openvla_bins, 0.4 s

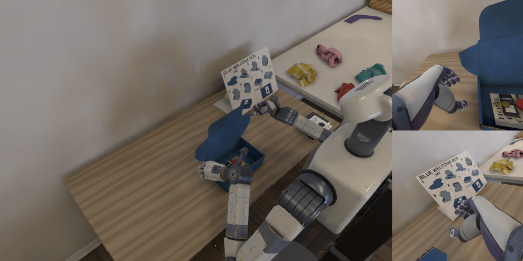R 306 -104 1494, -75 21 63, 36 -66 66, 38, tips 15 20 124, 21 73 126, 4 73 126, -13 74 122, -27 76 109. L 76 179 1237, 2 34 94, 92 37 -16, 53, tips 15 -13 124, 21 -80 126, 4 -81 125, -12 -81 122, -27 -83 109. Base. Camera 1169, 1 -70 -72

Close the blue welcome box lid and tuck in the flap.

128 128 128 128 128 128 103 128 128 128 128 128 128 128 128 128 128 128 128 128 128 128 87 123 126 163 111 92 115 128 124 128 128 133 128 128 132 128 128 132 128 128 133 128 128 128 128
